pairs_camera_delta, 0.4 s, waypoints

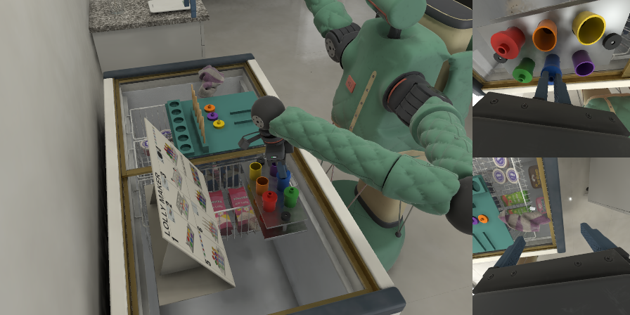R -189 -607 1615, 0 74 67, -32 -63 70, 110. L 134 39 1139, 26 74 63, 13 -67 73, 12. Base. Camera 906, 0 -74 -67

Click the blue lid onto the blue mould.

R: position x=-1 y=+0 z=+0 rotation rx=+0.0 ry=+0.0 rz=+0.1 | L: position x=+6 y=+4 z=+3 rotation rx=+0.9 ry=-5.7 rz=+6.4 grip=-12 | base forward=+0 left=-1 turn_left=+0.0
